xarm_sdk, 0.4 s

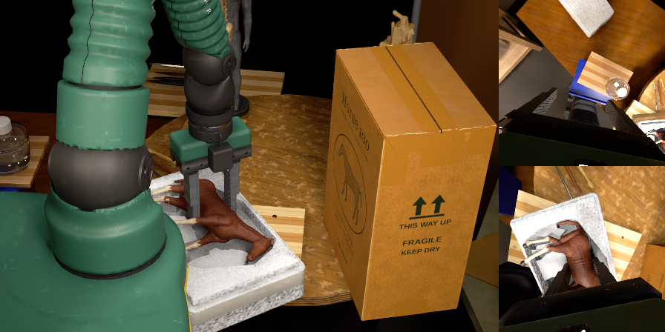R 300 -353 90, 0 0 -100, 26 -97 0, 49. L 509 104 254, 0 0 -100, 0 -100 0, 110. Base. Camera -692 -215 893, 80 -16 -58, -19 -98 1
right.set_servo_cartesian([300.2, -353.4, 90.4, -179.8, 0.2, 14.9])
right.set_gripper_position(381)
left.set_servo_cartesian([509.3, 103.6, 253.7, -179.9, 0.1, 0.0])
left.set_gripper_position(850)
base.move(0.0, 0.0, 0.0)

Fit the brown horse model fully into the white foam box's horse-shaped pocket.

right.set_servo_cartesian([299.6, -353.2, 76.9, -179.9, 0.1, 14.9])
right.set_gripper_position(305)
left.set_servo_cartesian([509.0, 103.9, 253.8, -180.0, 0.0, 0.0])
base.move(0.1, 0.1, 0.0)
